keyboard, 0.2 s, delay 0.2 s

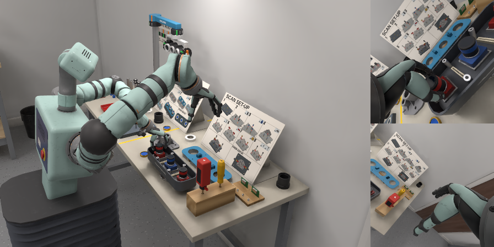R 63 482 996, 0 100 1, 87 0 50, 81, tips 13 -10 103, 18 89 104, 3 90 105. L -112 855 1422, 1 100 -1, -91 0 -41, 43, tips 13 -11 104, 17 -67 106, 4 -67 105. Base. Camera 1746, 1 46 89, 100 -1 0

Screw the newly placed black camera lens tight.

L> x1
